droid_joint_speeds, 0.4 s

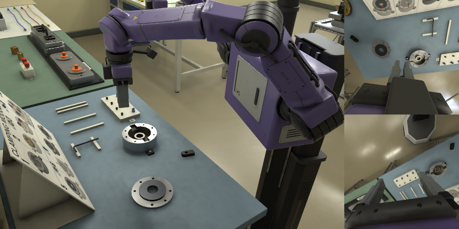R joints 170 75 50 114 15 -163 113, 343 -357 322, 0 0 -100, 0 100 0, 94. L joints 145 -3 37 71 10 -94 65, 528 23 248, 0 0 -100, 0 -100 0, 13. Torso joints 705. Base. Camera 593 786 680, -22 -82 -53, -97 25 2

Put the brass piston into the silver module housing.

[0.02, 0.01, -0.01, 0.00, 0.01, -0.01, 0.01, 0.00, -0.19, 0.35, -0.27, 0.09, -0.32, 0.27, -0.45, 0.94, 0.000, 0.000, 0.000, 0.000]
